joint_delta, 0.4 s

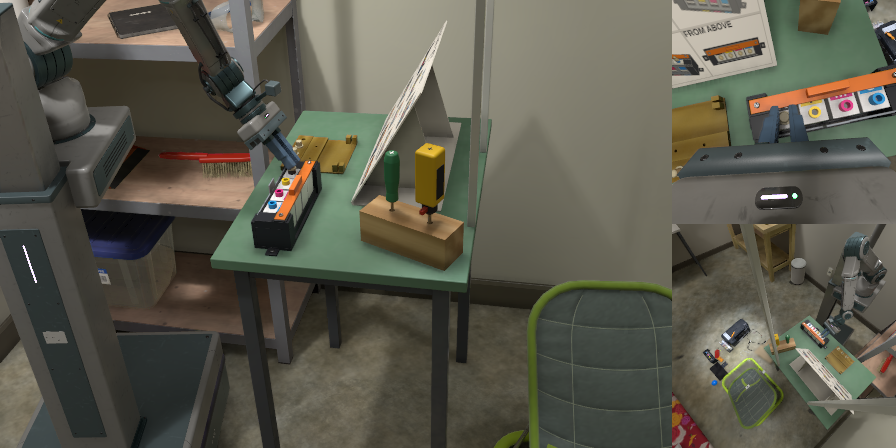R joints 118 46 35 130 46 -42 -40, 33 -499 96, -19 -57 -80, -95 32 0, 12. Torso joints 590. Base. Camera -1382 -699 856, 84 7 -54, 4 -100 -6

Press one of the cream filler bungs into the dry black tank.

R498499500501501494503514 B500500500
